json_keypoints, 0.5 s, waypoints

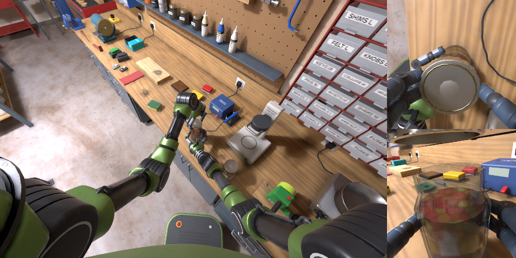R 633 29 73, 99 9 -14, 9 -100 0, 69, tips 0 -41 145, 12 45 146, -12 45 147. L 636 30 171, -4 4 -100, 68 -73 -6, 62, tips 0 39 145, 12 -41 147, -12 -40 147. Camera 107 6 919, 55 4 -84, 8 -100 0
{"right": {"points": [514.3, 19.0, 89.7, 628.9, 73.4, 73.4, 636.5, -14.9, 73.1], "thumb": [0.0, -40.5, 144.7], "index": [11.5, 45.2, 146.4], "middle": [-11.5, 45.2, 146.5]}, "left": {"points": [640.8, 25.2, 291.2, 664.1, 0.0, 169.1, 608.3, 60.3, 173.8], "thumb": [0.0, 38.7, 144.5], "index": [11.5, -41.0, 146.6], "middle": [-11.5, -40.5, 146.6]}}

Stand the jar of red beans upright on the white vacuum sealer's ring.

{"right": {"points": [517.5, 20.3, 83.7, 632.6, 67.5, 66.9, 639.0, -6.3, 66.7], "thumb": [0.0, -7.5, 135.2], "index": [11.5, 15.2, 141.4], "middle": [-11.5, 15.3, 141.5]}, "left": {"points": [639.7, 24.9, 270.9, 658.3, 5.0, 149.2, 612.3, 54.7, 153.0], "thumb": [0.0, 5.3, 134.7], "index": [11.5, -11.3, 139.7], "middle": [-11.5, -11.8, 140.7]}}
